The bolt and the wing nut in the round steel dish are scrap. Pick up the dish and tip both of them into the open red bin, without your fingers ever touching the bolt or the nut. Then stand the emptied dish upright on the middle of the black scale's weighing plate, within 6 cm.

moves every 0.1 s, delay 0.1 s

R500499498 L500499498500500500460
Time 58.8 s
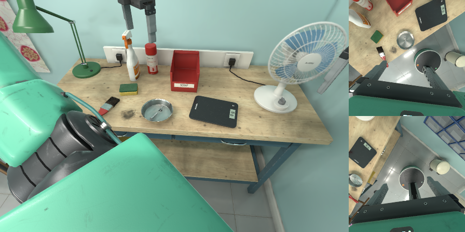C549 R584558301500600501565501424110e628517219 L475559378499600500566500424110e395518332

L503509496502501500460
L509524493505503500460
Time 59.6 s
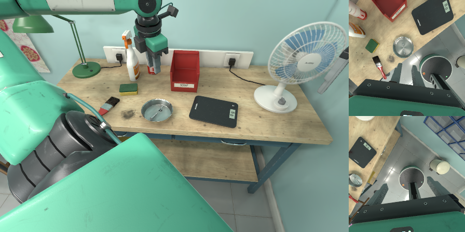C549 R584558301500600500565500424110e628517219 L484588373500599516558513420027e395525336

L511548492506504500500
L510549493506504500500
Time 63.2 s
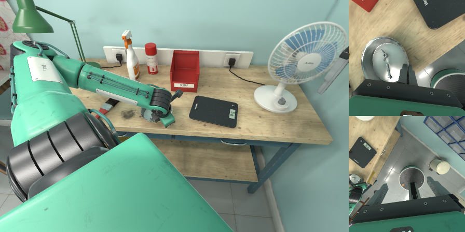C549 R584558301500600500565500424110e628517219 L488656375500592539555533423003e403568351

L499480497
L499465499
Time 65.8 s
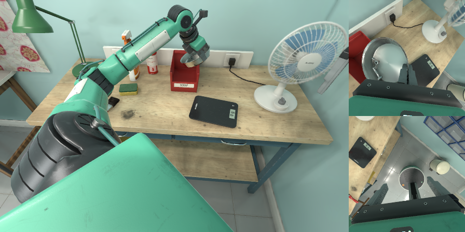C549 R584558301500600500565500424110e628516218 L533604424554581522549491413003e436596361

L506484518495500483500
L501485515495500483500
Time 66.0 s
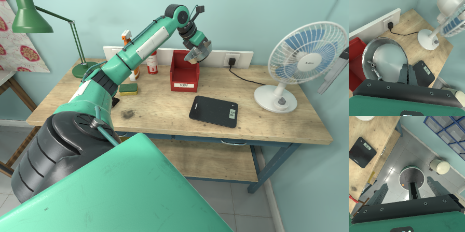C549 R584558301500600500565500424110e628516218 L535602429564574518546481413003e438598361

L496486511495500483500
L493487508495499483500
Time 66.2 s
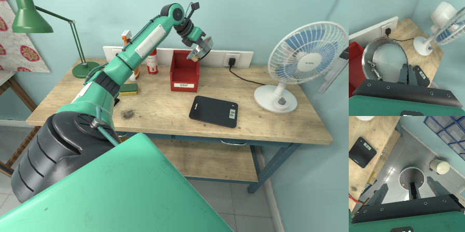C549 R584558301500600500565500424110e628516218 L535599432574566515543471414003e438600360

L489488505495499483500
L487489505494499483500
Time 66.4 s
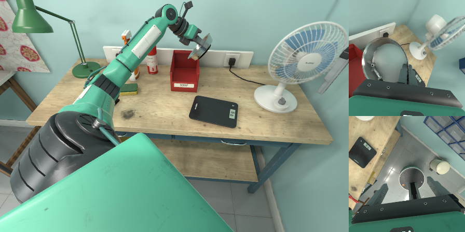C549 R584558301500600500565500424110e628516218 L533597434582556513539462416003e437603358

L486490505494499483500
L486492505495498483500
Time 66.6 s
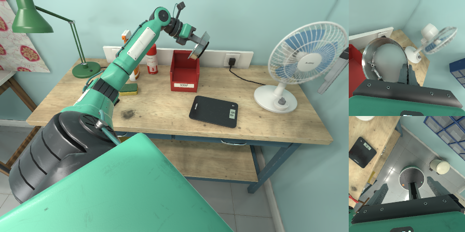C549 R584558301500600500565500424110e628516218 L531595436589545511534453418003e436606356

L485493505495498484500
L484494505495499483500
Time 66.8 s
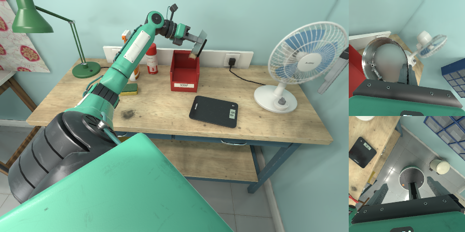C549 R584558301500600500565500424110e628516218 L527594437593534511529446421003e436610354

L484495504495499483500
L484497504495499483500
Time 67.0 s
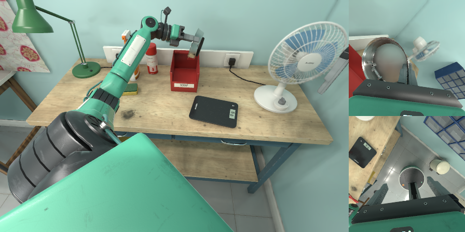C549 R584558301500600500565500424110e628516218 L524593438597522510522439424003e437614352

L483496505495499483500
L483497504495499483500
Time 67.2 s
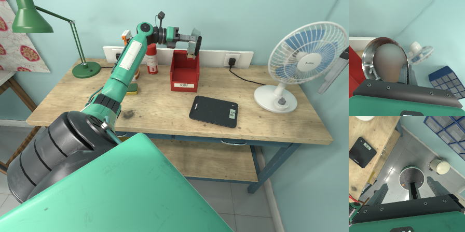C549 R584558301500600500565500424110e628516218 L520592440599510511514434426003e439618350

L483498503496499484500
L487499502497500488500
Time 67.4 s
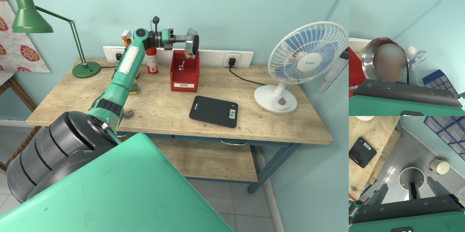C549 R584558301500600500565500424110e628516218 L516592441599498511506430429003e442621348

L495498500499500494500
hold
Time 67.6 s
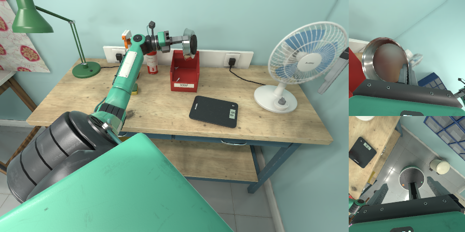C549 R584558301500600500565500424110e628516218 L514593442599490512501428431003e443623347

L500497498
L500497498500500499500
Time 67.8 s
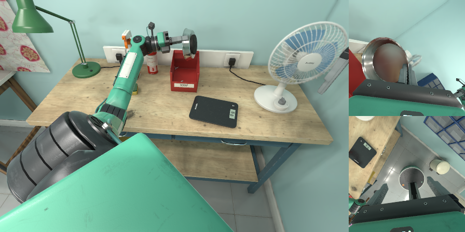C549 R584558301500600500565500424110e628516218 L514592442599490512501428430003e443623347

hold
L500498498
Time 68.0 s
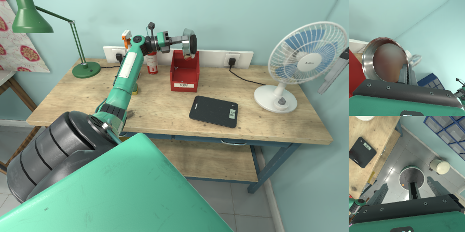C549 R584558301500600500565500424110e628516218 L514592442599490512501428431003e443623347

L504497492502500503500
L510496483504500509500
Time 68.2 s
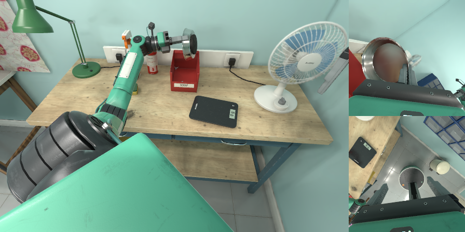C549 R584558301500600500565500424110e628516218 L514593442599490512501428431003e442623347

L516495476505500513500
L518496472505500515500
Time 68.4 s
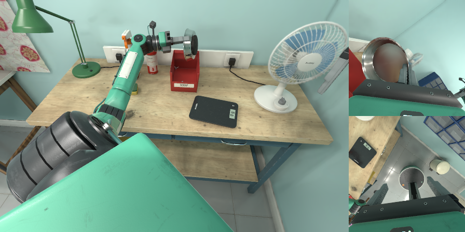C549 R584558301500600500565500424110e628516218 L516592439599496512506430429003e441623346

L519497470506500516500e478488501
L519499470506501516500
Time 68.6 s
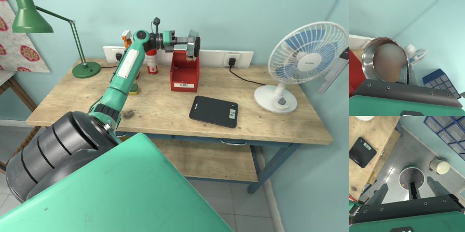C549 R584558301500600500565500424110e628516218 L522592432599511512516434426003e433620346

L519502470505501516500
L519504470505500517500
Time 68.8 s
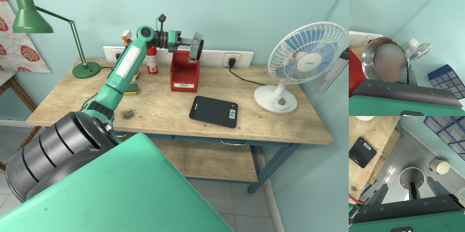C549 R584558301500600500565500424110e628517219 L526592426597523512524440424003e429616347

L519505470506500517500
L518506470506500516500
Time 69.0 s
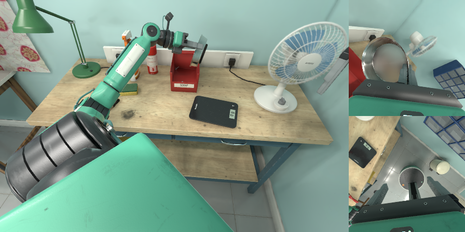C549 R584558301500600500565500424110e628517218 L531594420592536513532446422003e425612348

L517508470506500516500
L517511471506501516500
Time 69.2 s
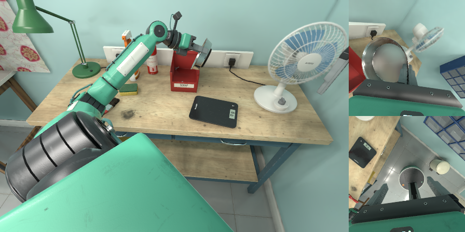C549 R584558301500600500565500424110e628517219 L534595415589544515537452420003e424610349

L516513472506501516500
L515514473506500516500
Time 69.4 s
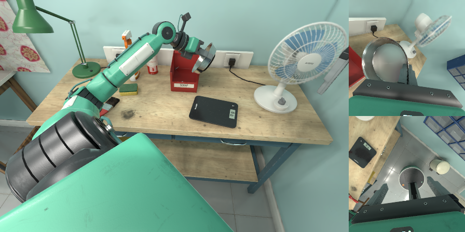C549 R584558301500600500565500424110e628517219 L539599408581557517543462418003e424604352

L515516474506500517500
L514517475505500517500
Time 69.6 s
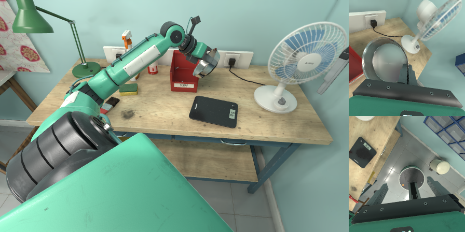C549 R584558301500600500565500424110e628517219 L542603402572566519548472417003e427602355

L513519477505501516500
L512521478506501516500
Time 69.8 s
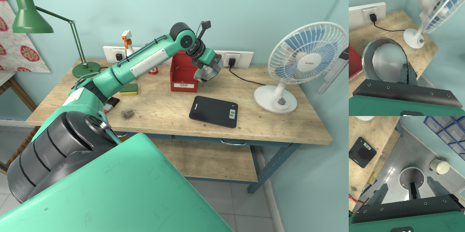C549 R584558301500600500565500424110e628516219 L545607397563575521551481416003e431602357

L510523479506500517500
L509524480506500517500
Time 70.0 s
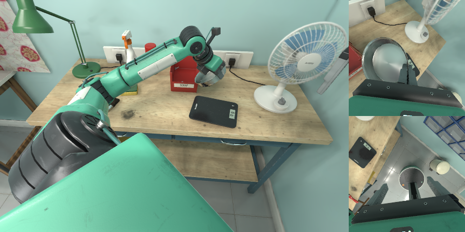C549 R584558301500600500565500424110e628516219 L548613393553581524552491415003e437603359

L509525482506501516500
L507526485506501516500
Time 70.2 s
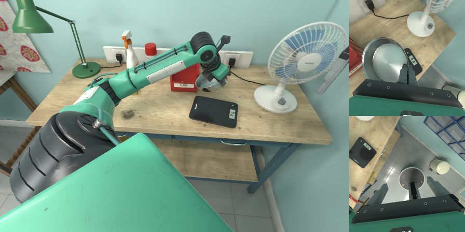C549 R584558301500600500565500424110e628516219 L549617390544586527553499415003e440603359

L505528487505500517500
L504529488505500517500
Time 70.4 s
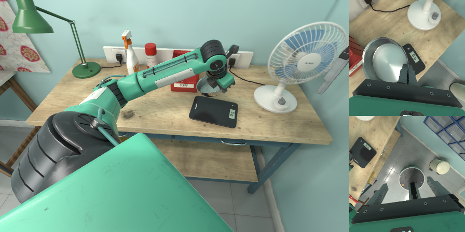C549 R584558301500600500565500424110e628516219 L551626386531590531552511415003e449606360

L503529489506500516500
L502528492506500516500
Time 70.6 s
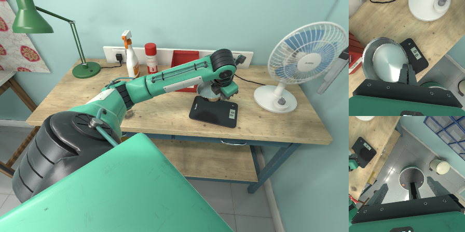C549 R584558301500600500565500424110e627516219 L552633383519592534549521416003e455608360

L501528494504500513500
L501528495503500507500
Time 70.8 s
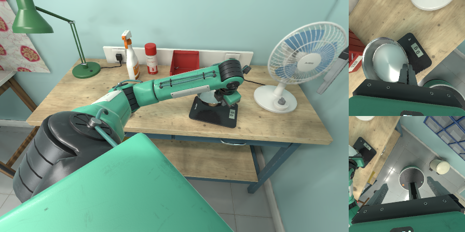C549 R584558301500600500565500424110e627516219 L552638382510593536547528416003e457609360

L500524496
L500517497
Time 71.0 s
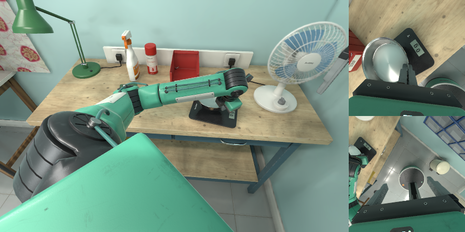C549 R584558301500600500565500424110e627516219 L552644382504592538545532417003e459611358

L500510498
L500506498
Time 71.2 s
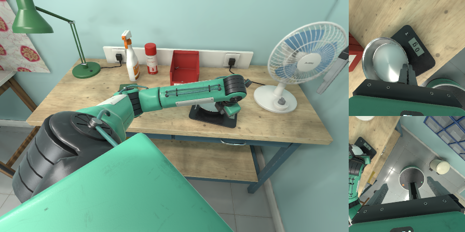C549 R584558301500600500565500424110e627516219 L552650381505592538545532417003e459613357

L500502499
hold
